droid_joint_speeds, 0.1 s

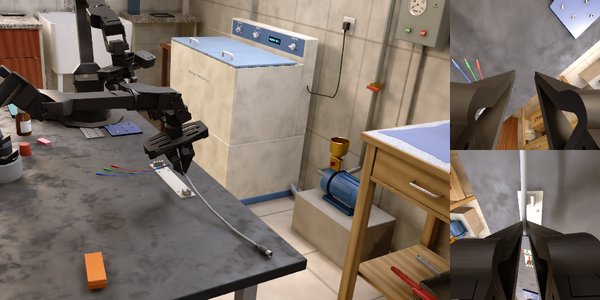R joints 49 47 49 6 67 -78, 452 8 861, 12 28 -95, -80 -54 -26, 5. L joints 56 -14 121 -8 69 38, 243 248 945, 15 1 -99, 35 94 6, 24. Camera 616 -1035 1346, -6 93 -37, 99 9 7

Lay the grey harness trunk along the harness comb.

[0.07, 0.10, -0.08, -0.03, -0.04, 0.08, 0.99, 0.00, 0.00, 0.00, 0.00, 0.00, 0.00, 0.63]
